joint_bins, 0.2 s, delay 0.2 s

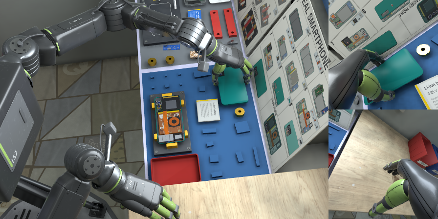R joints 99 44 -68 110 -108 98 -119, 491 -155 175, 0 0 -100, 100 0 0, 96, tips 15 -12 123, 21 106 124, 4 106 125, -13 107 122, -28 104 102. L joints 75 54 -64 86 54 -77 45, 603 367 22, -1 0 -100, -96 -27 1, 72, tips 16 -4 125, 24 -91 126, 7 -91 125, -10 -43 56, -22 -41 51. Torso joints 263. Base. Camera 740 -680 1264, -20 58 -79, 97 20 -9

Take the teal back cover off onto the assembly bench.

128 128 128 128 128 128 128 255 128 128 128 128 128 128 128 128 128 128 128 128 128 128 128 128 128 128 128 128 128 128 151 128 128 128 128 128 128 128 128 128 128 128 128 128 128 128 128 128 128 128
